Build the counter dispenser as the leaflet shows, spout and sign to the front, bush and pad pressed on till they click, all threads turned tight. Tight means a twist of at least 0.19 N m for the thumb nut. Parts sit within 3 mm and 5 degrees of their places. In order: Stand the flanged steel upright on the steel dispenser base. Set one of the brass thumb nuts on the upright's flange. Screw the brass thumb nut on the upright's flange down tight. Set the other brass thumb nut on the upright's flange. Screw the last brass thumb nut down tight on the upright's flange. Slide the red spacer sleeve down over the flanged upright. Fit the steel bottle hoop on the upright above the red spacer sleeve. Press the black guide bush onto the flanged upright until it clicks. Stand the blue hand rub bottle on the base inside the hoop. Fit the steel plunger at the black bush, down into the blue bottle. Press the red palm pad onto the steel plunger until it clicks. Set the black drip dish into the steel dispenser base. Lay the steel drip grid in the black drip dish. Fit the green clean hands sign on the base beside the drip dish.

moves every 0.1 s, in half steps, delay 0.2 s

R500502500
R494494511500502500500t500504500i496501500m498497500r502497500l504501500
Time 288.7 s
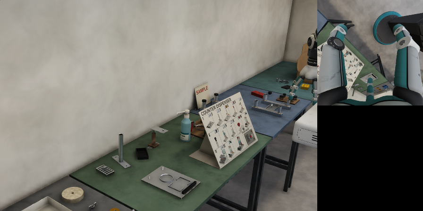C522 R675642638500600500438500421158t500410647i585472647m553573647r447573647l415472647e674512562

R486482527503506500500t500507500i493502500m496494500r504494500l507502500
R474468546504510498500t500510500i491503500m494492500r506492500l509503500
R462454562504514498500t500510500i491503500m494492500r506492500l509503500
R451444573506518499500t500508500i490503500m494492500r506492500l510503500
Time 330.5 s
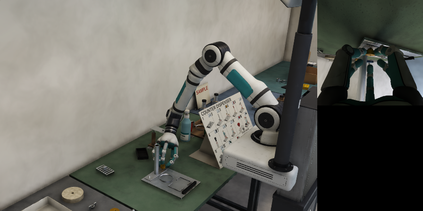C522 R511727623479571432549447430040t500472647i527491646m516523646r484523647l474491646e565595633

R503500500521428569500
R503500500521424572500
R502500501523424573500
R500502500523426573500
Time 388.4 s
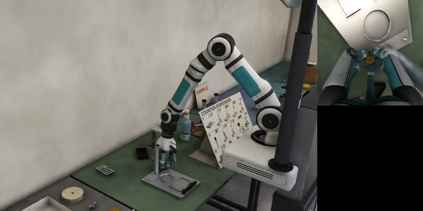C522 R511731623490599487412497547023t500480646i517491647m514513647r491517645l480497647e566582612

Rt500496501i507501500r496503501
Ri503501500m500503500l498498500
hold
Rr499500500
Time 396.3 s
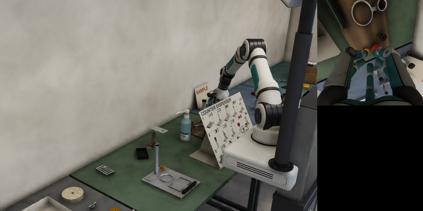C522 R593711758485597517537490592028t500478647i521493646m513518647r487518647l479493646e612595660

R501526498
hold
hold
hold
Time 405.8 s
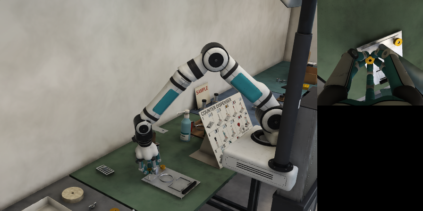C522 R495723601513598517594493467019t500483647i517494646m510514646r489514647l483494646e556588590

R502512501
R502512501
R502512501
R502512501
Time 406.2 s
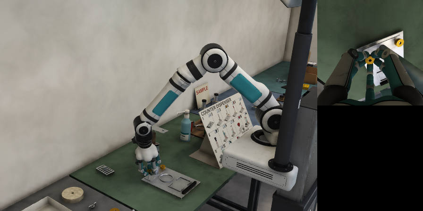C522 R495725602513598517594493467019t500483647i517494646m510514646r489514647l483494646e555589590

R502508501
R502508501
R503510500
R503512500
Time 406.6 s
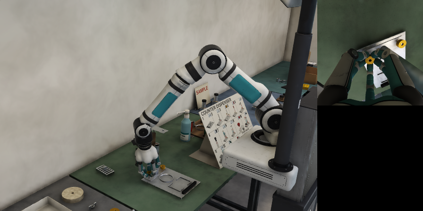C522 R495727602513598517594493467019t500483647i517494646m510514646r489514647l483494646e554590590

R502510501
R502496501t500512493i487504493m492488493r507485491l513505493
R502492501
hold
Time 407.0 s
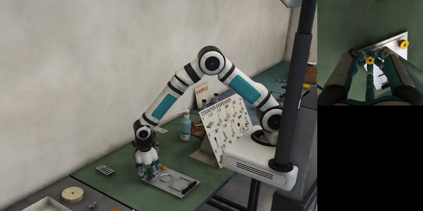C522 R495729602513598517594493467019t500483647i517494646m510514646r489515647l483494646e553591590

hold
hold
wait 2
R502504501
R503506503
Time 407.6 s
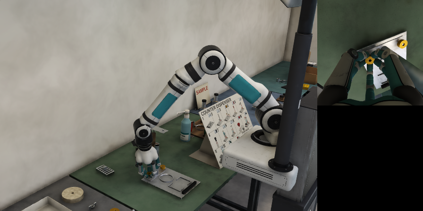C522 R495728602513598517594493467019t500483646i517494646m510514646r489514647l483494646e554590590

R503508503
R503508503
R503508503
R503506503
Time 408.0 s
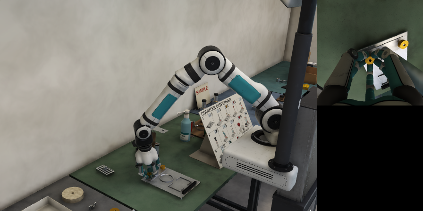C522 R495729602513598517594493467019t500483646i517494646m510514646r489514647l482494646e553591590

R502504504
R502504504
R502506504
hold
Ri488502494m493487492r509485491l513506493
R503506503
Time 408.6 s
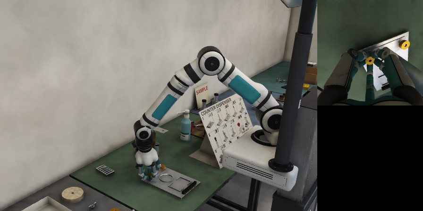C522 R495730602513598517594493467019t500483646i517494646m510515647r489515647l483494646e553591590

hold
R506506502
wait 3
R504504501
hold
R503502503
R502500504
R500502503
R502500504t500511494m493487491
R503498503
R506502502
R506504502
R506506502
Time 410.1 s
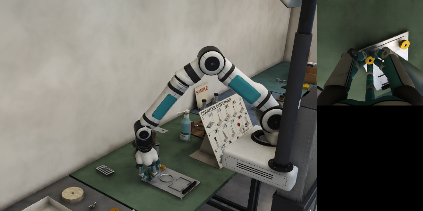C522 R495730602513598517594493467019t500483646i517494646m510514646r489515647l482494646e553591590

R506508502
R505510504
R506508505
R507504504
R506504502
R507506501t500511495i488504493m493487493l513507493
hold
R506508502
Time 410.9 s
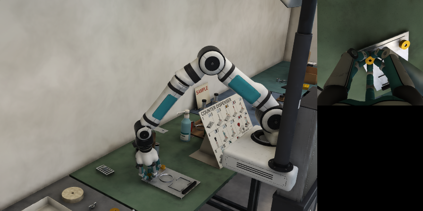C522 R495730602513598517594494467019t500482646i517494646m510514646r489514647l483494646e553591590

hold
R507506501
R507504501
hold
R506502499
R504502498
hold
R501502498t500512494i486503493m492488492r508486491l512507493
R500502500
R500504500
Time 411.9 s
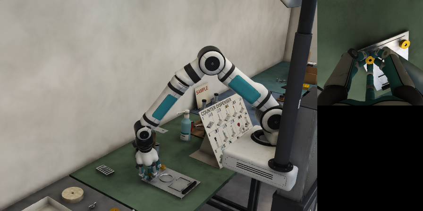C522 R495730601513598517594494467019t500482647i517494646m511514646r490514647l483494646e553591590

R501506498
R500506500
hold
R503506503t500511494i486504492m491487491l511505494
R503508503
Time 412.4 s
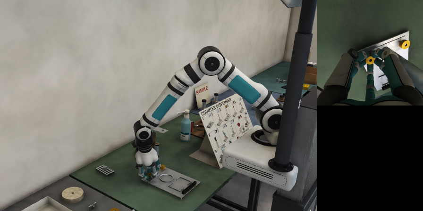C522 R495730601513598517594493466019t500483646i517494646m511514647r490515647l483495646e553592590

hold
R504508501
hold
R504506501
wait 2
R502504501
R500504503
R499504504
R499502504
R502500501
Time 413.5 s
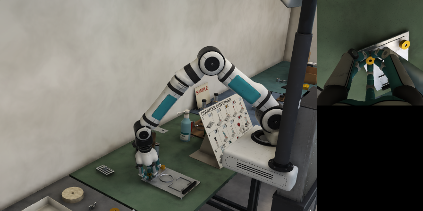C522 R495730602513598517594493467019t500483646i517494646m511515646r490515647l483495646e553592590

R503502503t500510495i487505493m491487492r507484491l512504494
R503506503
hold
R503506503
hold
R503504505m490487491
R504502508
R502502507
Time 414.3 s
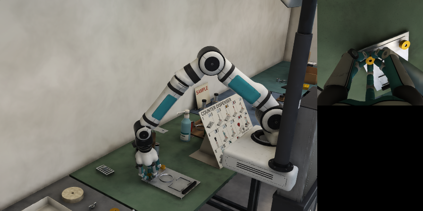C522 R495730602513598517594493467020t500483646i517495646m510515646r489515647l483495646e553591590

R503500505
R505502504i488503493m492486491r509484490
R506504502
R506504502
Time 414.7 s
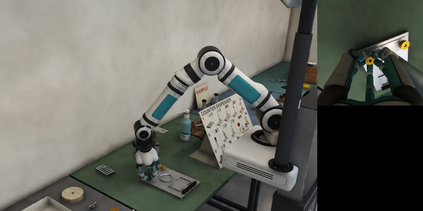C522 R495730602513598517594493467020t500483646i516495646m509515646r488515647l482494646e553591591

R506506502
hold
Rm493487492r509485491l512507493
R507502504
R509502505
R509502505
R507500501
R506504499
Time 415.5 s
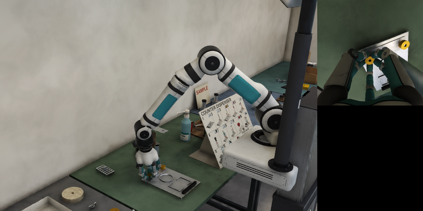C522 R495730602512598517594494467019t500482647i516495646m509514646r488514647l482494646e553591591

Rt500511494r510486491l513507493
R504506501
R506508502
hold
R509506502
R508504499
R511504499
R508502499
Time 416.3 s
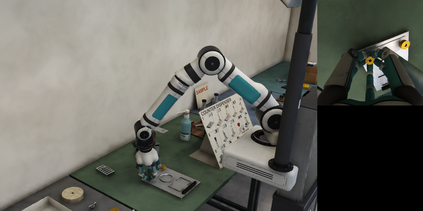C522 R495730602512598517594494467019t500482647i517495646m510514646r489514646l482494646e553591590

R507502498
Ri486503493r509487492
R506506499
R504506501
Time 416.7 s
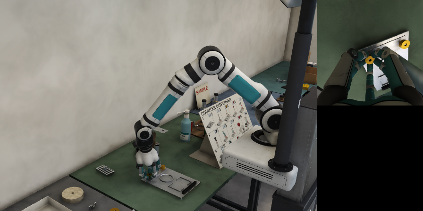C522 R495730601512598517594494467019t500482647i517494646m510513646r490514646l483494646e553591590

R504508501
hold
R504506498i486505492r508486492l511507494
R504504495
hold
R501504496
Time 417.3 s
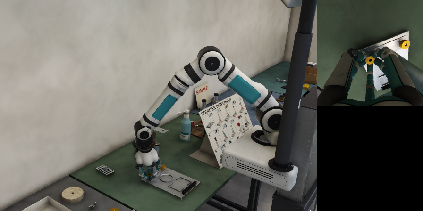C522 R495730601513598517594494466019t500482647i517494646m511514646r490514646l483494646e553591590

R501502498
R503504500
R504506501
hold
R504508501
R503506500i485505491r507486491l511506494
R498504499
hold
R497504497
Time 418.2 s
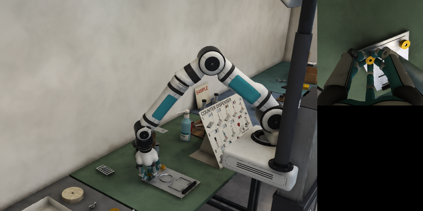C522 R495730601513598517594494467019t500482646i517494646m511514646r490514647l483494646e553591590

R497502500
R500502503r507484491l511504495
R503504503
hold
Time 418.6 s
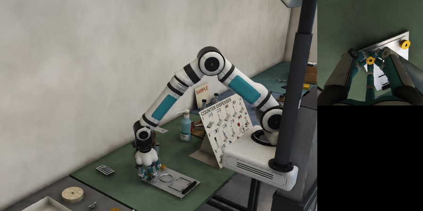C522 R495730601513598517594493467020t500483646i517494646m511515646r490515647l483495646e553592590

R502506501
hold
R500504503
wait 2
R503504503
R503506503
hold
R503506503
R502504504
R499504507
R499502507i487505492m490487491r507484490l512505493
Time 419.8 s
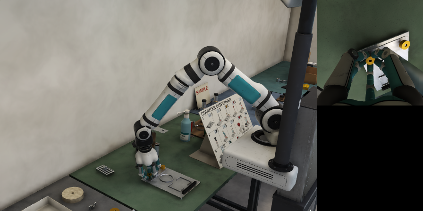C522 R495730602513598517594493467020t500483646i517494646m511515646r490515647l483495646e553592590

R499500507
R502502504
R504504501
hold
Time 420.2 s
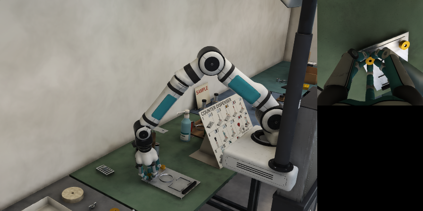C522 R495730602513598517594493467020t500484646i516495645m509516646r488515647l482495646e553592591

R505506504
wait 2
R503504505
R505502507i487503493m492486492r509484491
R505504504
R506506502
hold
R506508502
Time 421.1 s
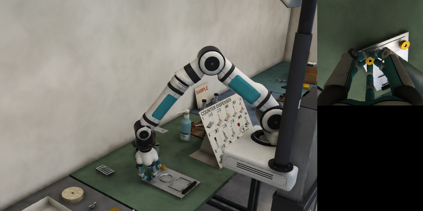C522 R495730602513598517594493467019t500483646i516495645m509515646r489515647l482494646e553591591

hold
R506504505
R506504502
hold
R506506502i488505493m493487492l512507493
hold
R506508502
hold
R507504504
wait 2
R506506502
R504508501
R506508502
hold
R509504502i487503493
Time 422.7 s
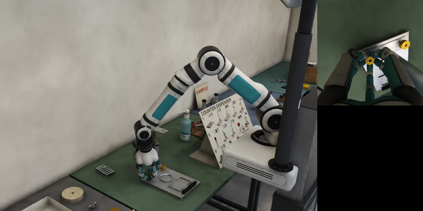C522 R495730602513598517594494467019t500483646i517495646m510514646r489514647l482494646e553591590

R510504503
R512502502
R507502501r510486490
R506504499
R504506501
hold
